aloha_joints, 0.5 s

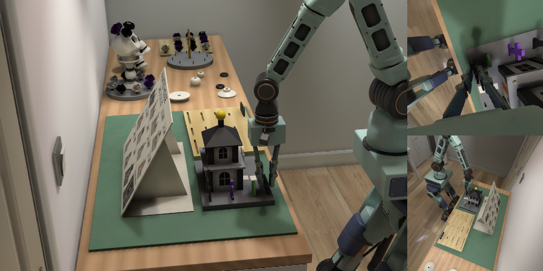R joints -13 19 -17 133 11 29 76, 373 -16 58, 0 0 -100, 100 3 0, 18. Torso joints 383. Base. Camera 639 1455 918, -6 -90 -43, -100 8 -4
[-0.233, 0.335, -0.305, 2.319, 0.195, 0.514, 1.318, 0.13, 0.383, 0.000, 0.000, 0.000]

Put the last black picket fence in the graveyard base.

[-0.181, 0.234, -0.369, 2.284, 0.134, 0.645, 1.259, 0.13, 0.383, 0.000, 0.000, 0.000]
